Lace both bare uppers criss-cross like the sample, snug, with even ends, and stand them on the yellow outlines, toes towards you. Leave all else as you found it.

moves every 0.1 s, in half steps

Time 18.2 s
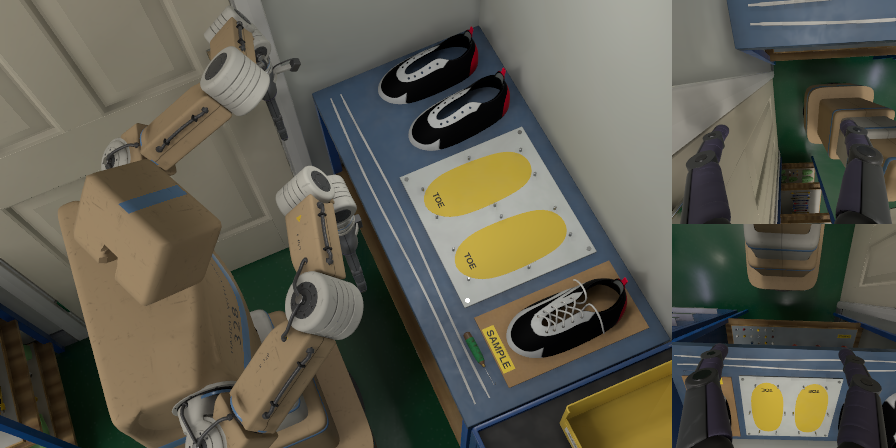C565 R459868400500600500462500593126t500426646i500574647e458791346 L414882495500600500538500407126t500575646i500426647e418785446

R498498496 L499496497
L503484488
L511468471
L514460462
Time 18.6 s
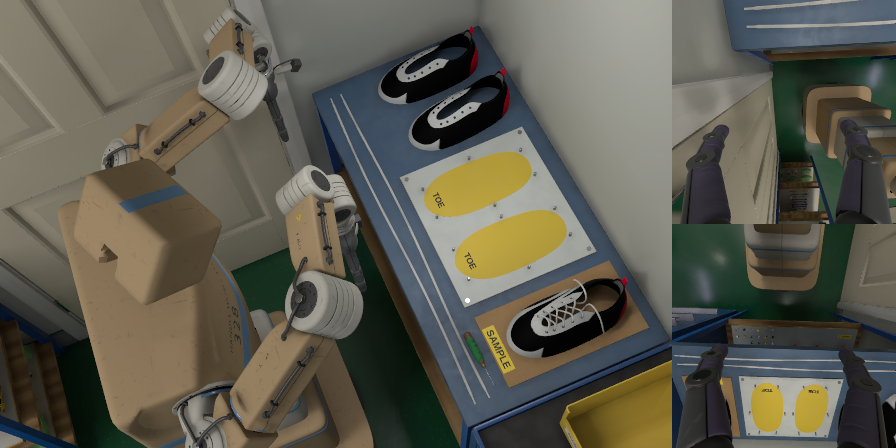C565 R459868400500600500462500593126t500426646i500574647e458791346 L416878491500600500538500407126t500575646i500426647e418783443

L512462465
R499498497 L506476478
L501488491
L499496497
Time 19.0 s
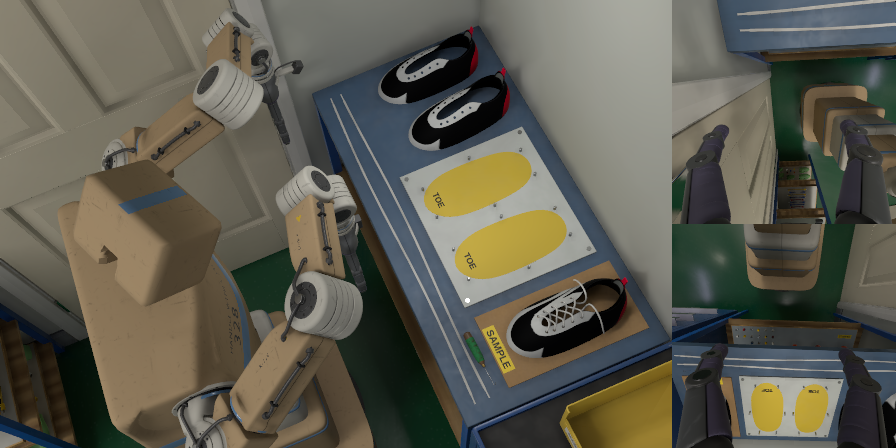C565 R459868400500600500462500593126t500426646i500574647e458791347 L417875488500600500538500407126t500575646i500426647e417781437

hold
hold
R499494495 L499492497
R498484496e502498504 L499484497e499488502
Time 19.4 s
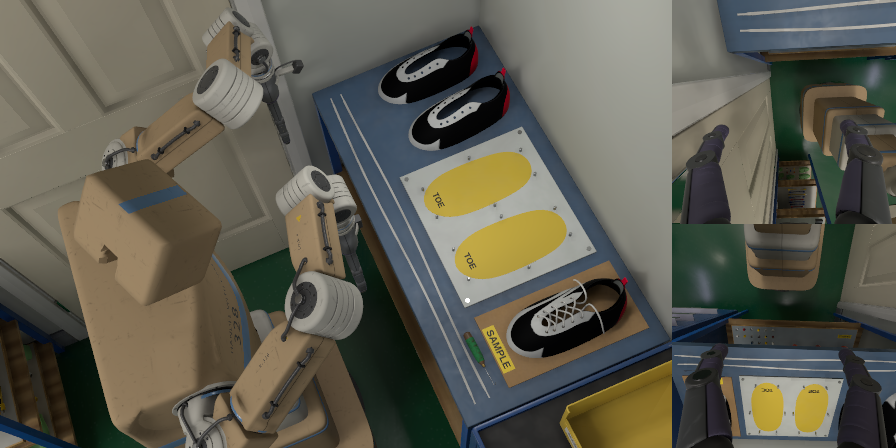C565 R459868400500600500462500593126t500426646i500574647e458790346 L417874488500600500538500407126t500575646i500426647e417781437

R499472497e504490505 L499472497e498474503
R499462497e503478507 L498460496e498462503
R498452496e498466503 L498452496e497458501
R498446496e493458503 L498446496e496456500
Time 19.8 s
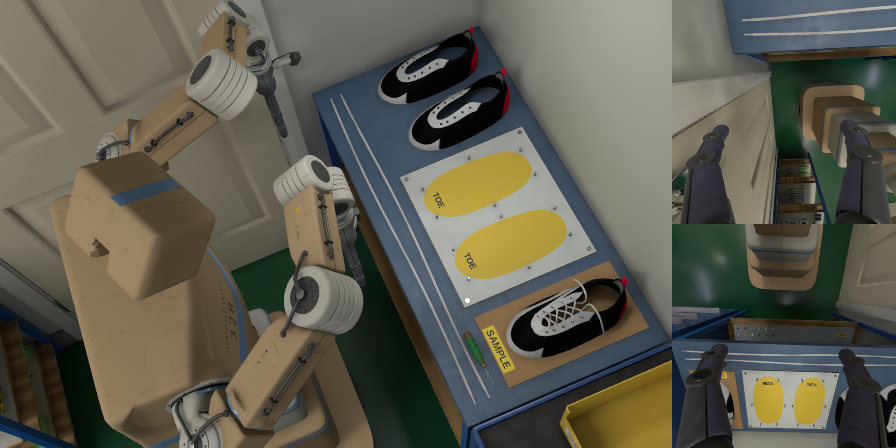C565 R459859400500600500462500593126t500426646i500574647e458786347 L417866488500600500538500407126t500575646i500426647e416773437

R498446496e492454502 L499444497e496456500
R498450496e495456501 L499450497e499458502
R499456497e496460502 L499456497e500460504
R499458497e499462502 L498458499e500460504
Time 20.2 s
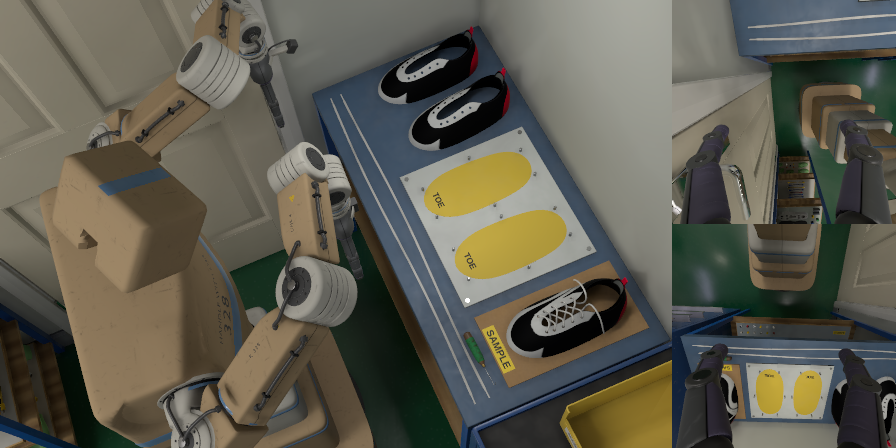C565 R459850400500600500462500593126t500426646i500574647e457776347 L417856488500600500538500407126t500575646i500426647e415764436

R498458496e499462502 L497456498e500460504
R498454496e497458501 L498454496e501458503
R499454497e497456501 L499452497e501458503
R499454497e498458503 L499454497e501458503
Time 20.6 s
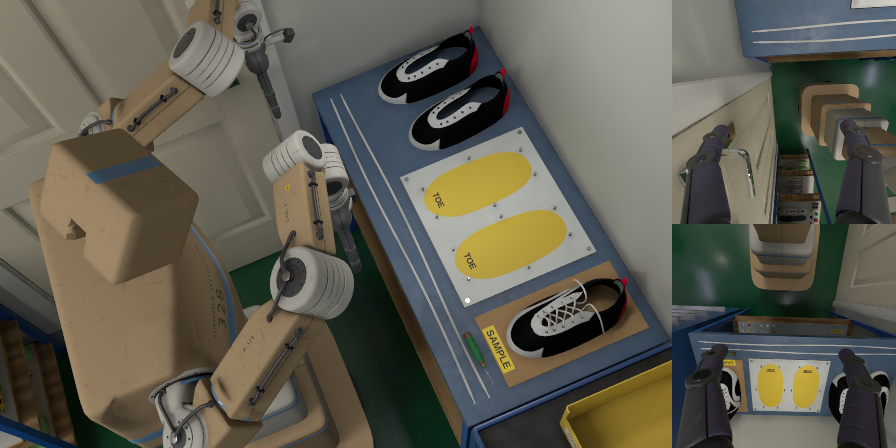C565 R459841400500600500462500593126t500426646i500574647e457767347 L417847488500600500538500407126t500575646i500426647e415755436

R498452496e498458503 L499450497e499456502
R498454496e499458502 L498452496e501456503
R498454496e499456502 L498452496e501458503
R500452496e499456502 L499452497e501456503
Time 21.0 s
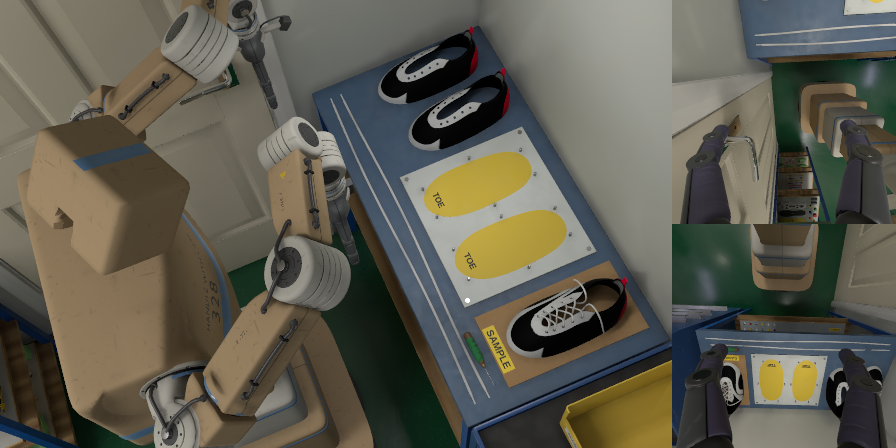C565 R459833400500600500462500593126t500426646i500574647e457758347 L417839488500600500538500407126t500575646i500426647e415746436

R498454496e499456502 L499452497e500456504
R498460496e501460503 L498458496e501460505
R498466496e503464502 L498466496e505464508
R498476496e503476502 L499476497e504476505
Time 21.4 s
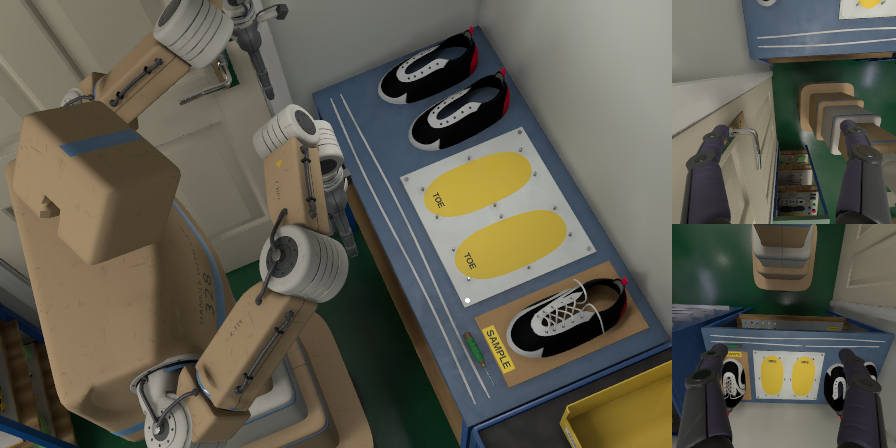C565 R459824400500600500462500593126t500426646i500574647e457749347 L417830488500600500538500407126t500575646i500426647e415737437

L499488497
R499496495
hold
hold
hold
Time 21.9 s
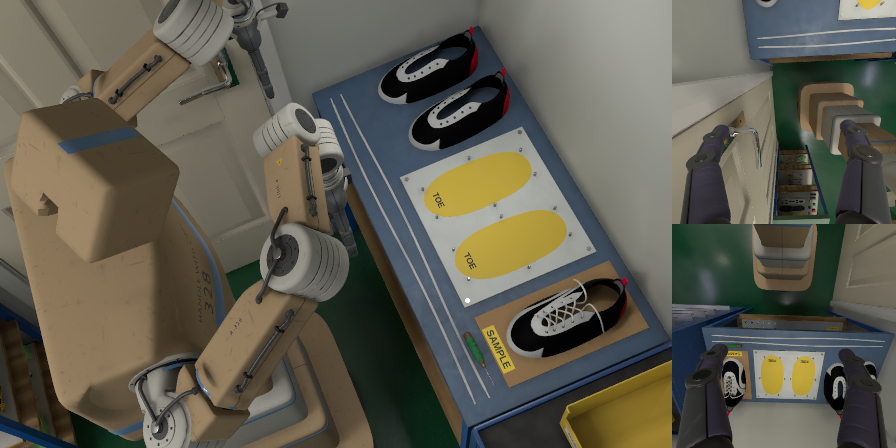C565 R459823400500600500462500593126t500426646i500574647e457748347 L417830488500600500538500407126t500575646i500426647e415735437

hold
Le491490506
Le480478509
hold
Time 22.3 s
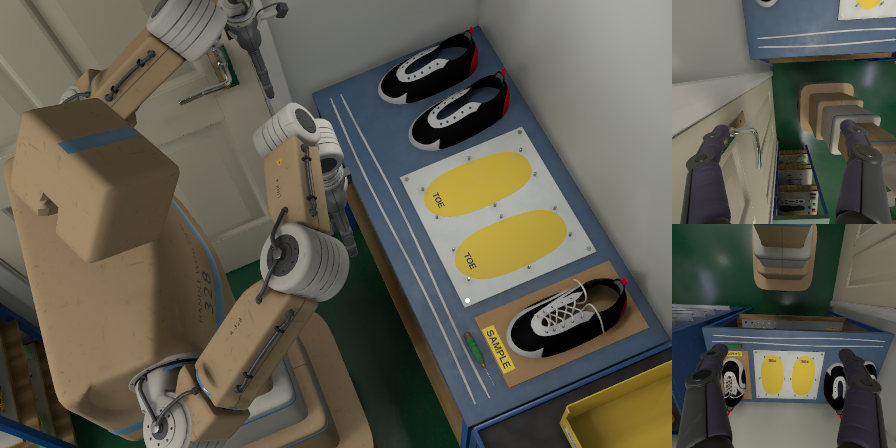C565 R459823400500600500462500593126t500426646i500574647e457748347 L417830488500600500538500407126t500575646i500426647e413733438

Le490490505
hold
hold
hold
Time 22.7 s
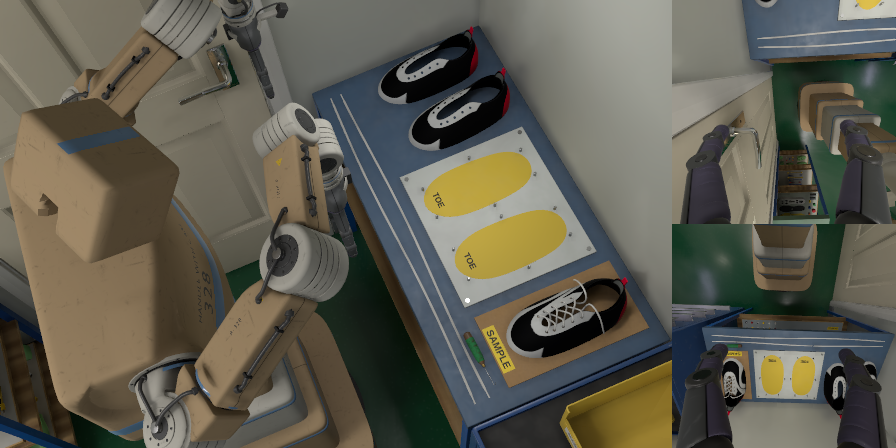C565 R459823400500600500462500593126t500426646i500574647e457748347 L417830488500600500538500407126t500575646i500426647e412732438

B502500500
B507499500
R499498497 B514498500
B521497500
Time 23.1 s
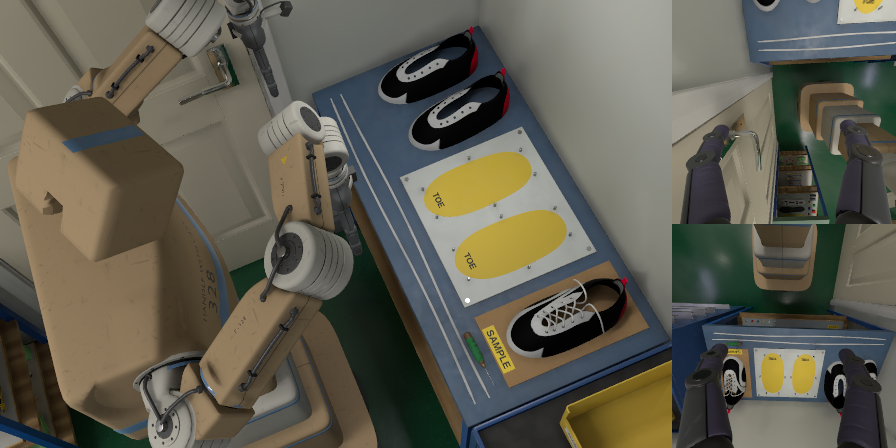C565 R462823401500600500462500593126t500426646i500574647e460748348 L420830489500600500538500407126t500575646i500426647e415732439

B527497501
B533496501
B537495500
B539494500
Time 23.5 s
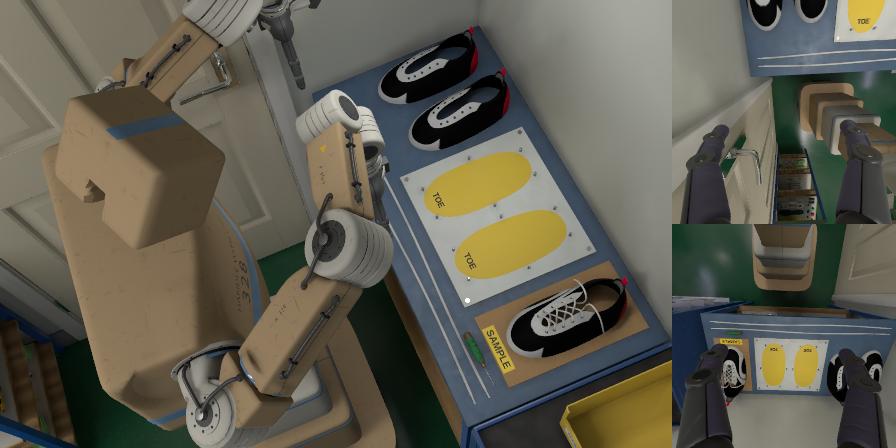C565 R476823405500600500462500593126t500426646i500574647e472748351 L434830492500600500538500407126t500575646i500426647e427732442

B542494501
B544495501
B544495500
B542495500
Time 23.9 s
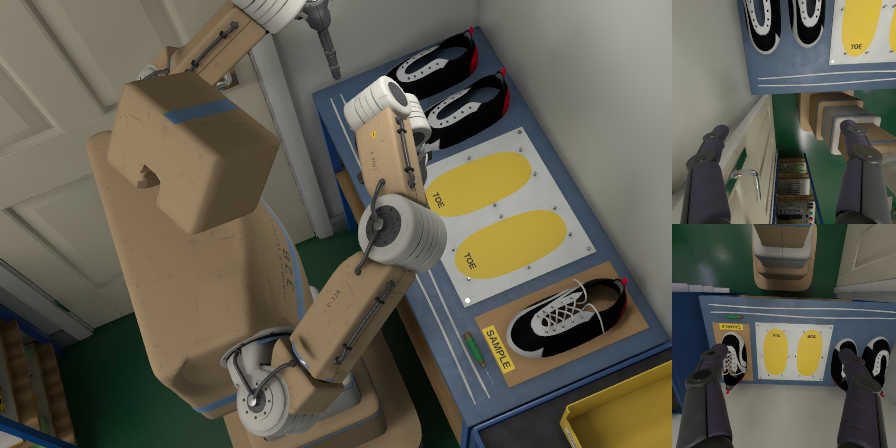C565 R494823410500600500462500593126t500426646i500574647e489748356 L452830497500600500538500407126t500575646i500426647e444732447

B540495501
B537495501
B533495500
B526496500
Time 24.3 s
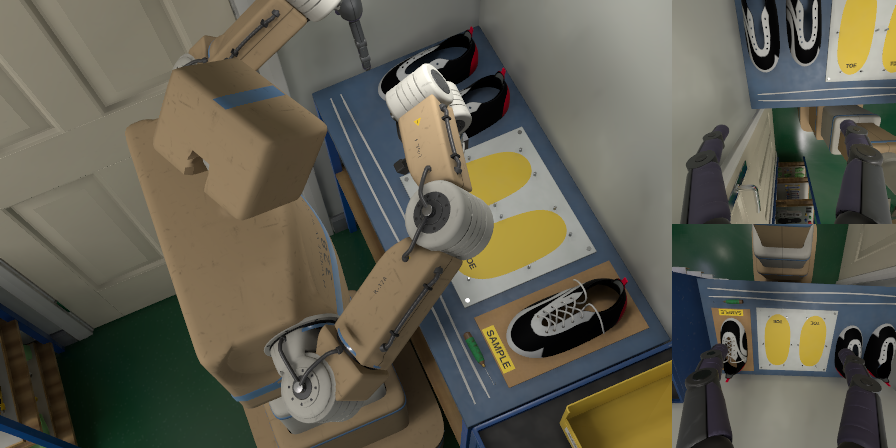C565 R508823414500600500462500592126t500426646i500574647e505748360 L466830501500600500538500408126t500575646i500426647e459732451

B520498500
B514499500
hold
hold
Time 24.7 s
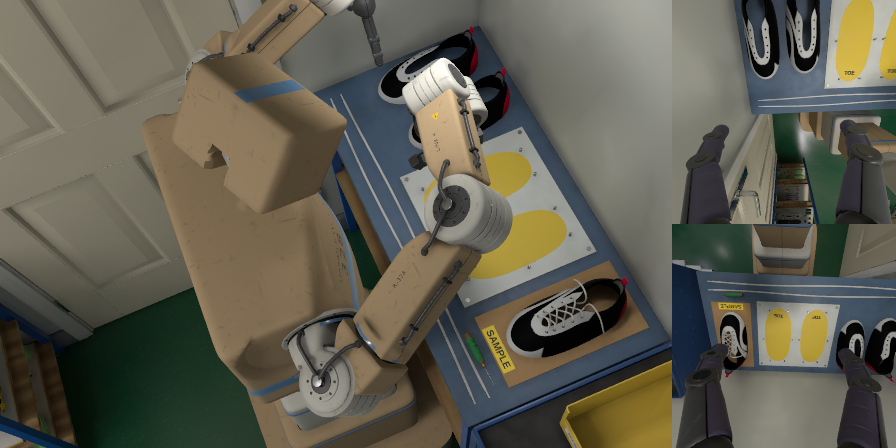C565 R512823415500600500462500592126t500426646i500574647e511748362 L470830503500600500538500408126t500575646i500426647e465731452

hold
hold
hold
hold
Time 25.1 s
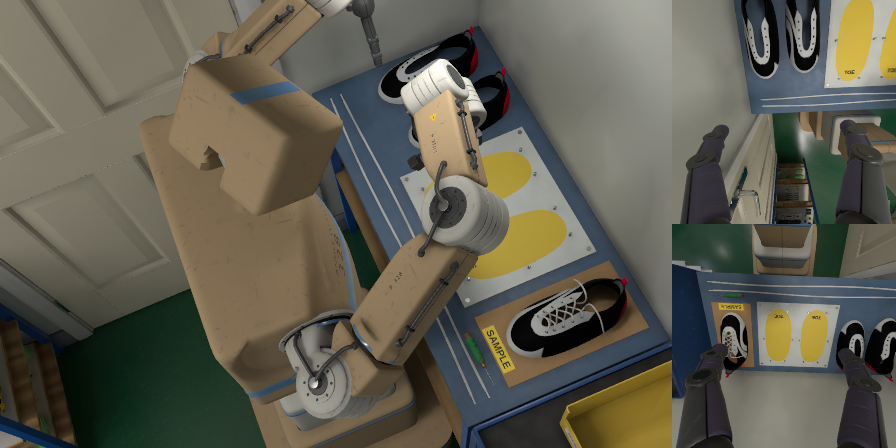C565 R512823415500600500462500592126t500426646i500574647e511748362 L470830502500600500538500408126t500575646i500426647e465732452

hold
hold
hold
hold
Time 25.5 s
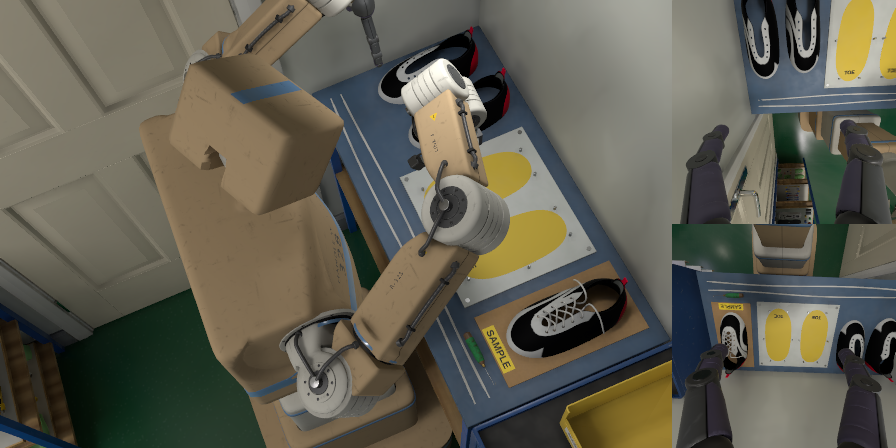C565 R512823415500600500462500592126t500426646i500574647e510748362 L470830502500600500538500408126t500575646i500426647e465732452

hold
hold
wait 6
R498500496
R492504498502498504500
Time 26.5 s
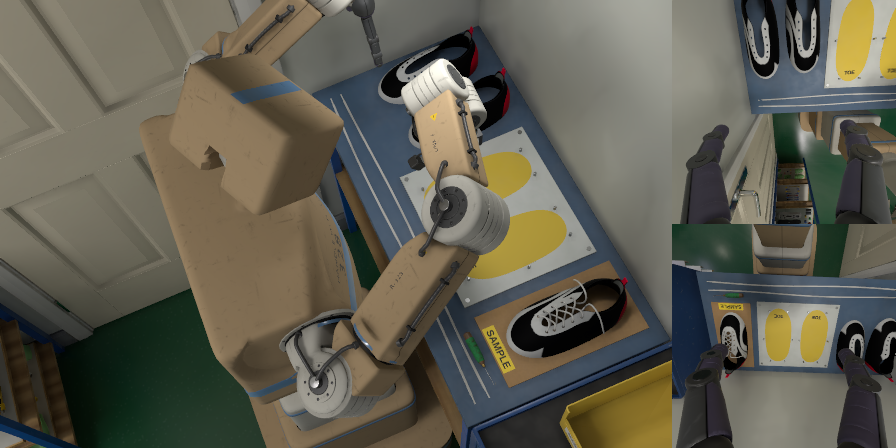C565 R512823415500600500462500592126t500426646i500574647e510748362 L470830502500600500538500408126t500575646i500426647e465732452

R483512501504496509500
R473520507505496515500
R462528509507494519500
R452532513509494524500
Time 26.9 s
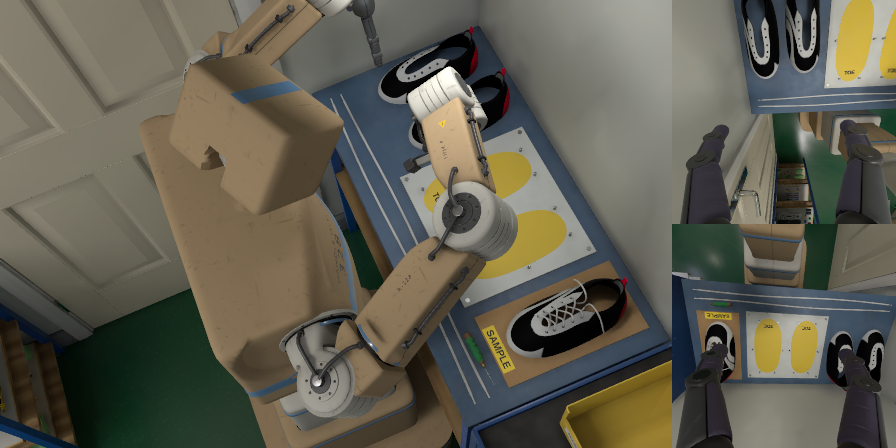C565 R506828417489599504459492591126t500426646i500574647e514752361 L470830502500600500538500408126t500575646i500426647e465732452

R441534516512492531500e532558498
R429536520516492535500e535572496
R421532522518494539500e537578490
R415526523522498544500e535588484
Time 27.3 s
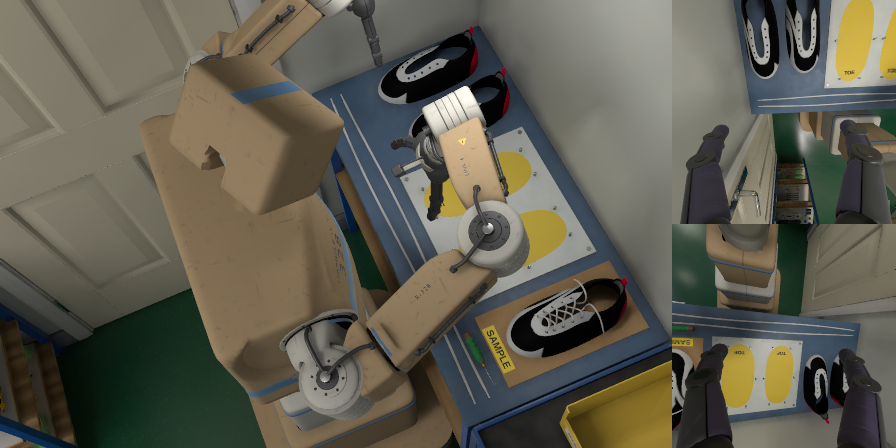C565 R491836423464592513459472587126t500426646i500574647e520765360 L470830502500600500538500408126t500575646i500426647e465732452

R413516527525502548500e536600480
R415506528526506553500e529610476
R421494529528510554500e520616468
R433482529528516557500e511624462
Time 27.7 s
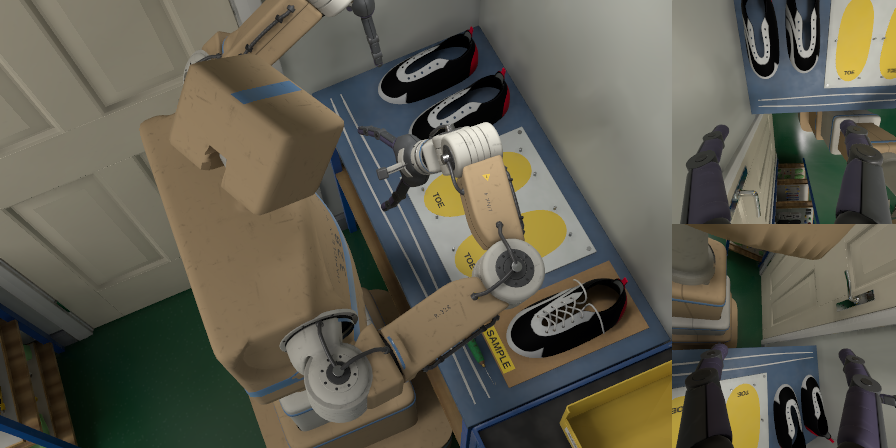C565 R474836430436570532479444580126t500426646i500574647e526787355 L470830502500600500538500408126t500575646i500426647e465732452

R449474530528522557500e500628453
R467468527527530559500e489634444
R488466523526536558500e477630439
R510470518521540557500e462626432
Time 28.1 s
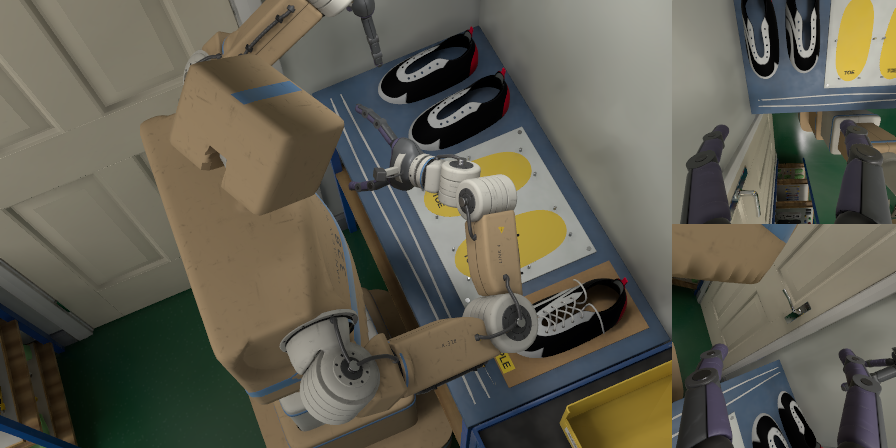C565 R468829437425533557521430568126t500426646i500574647e524813345 L470830502500600500538500408126t500575646i500426647e465732453

R529474513519546561500e449622427
R549482504515548560500e436612424
R565496493509550557500e427600420
R577514481505550553500e419586418
